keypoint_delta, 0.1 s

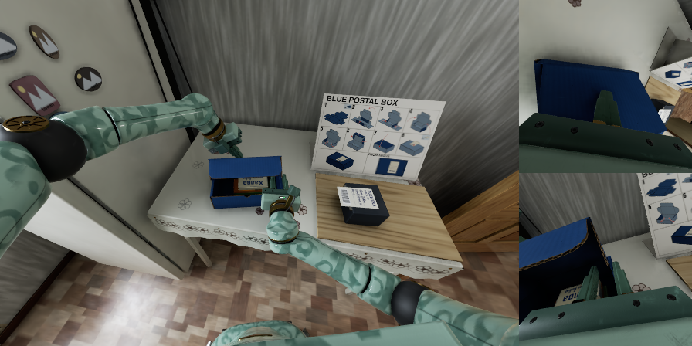R 64 473 393, 2 12 99, 100 8 -3, 26. L -71 438 463, 44 89 14, 90 -44 -2, 0. Base. Head -6 49. Camera 1335, 0 75 66, 100 0 0

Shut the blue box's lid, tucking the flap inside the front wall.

R511496484494500498494498500 L500501500500499499500499499 B500500500
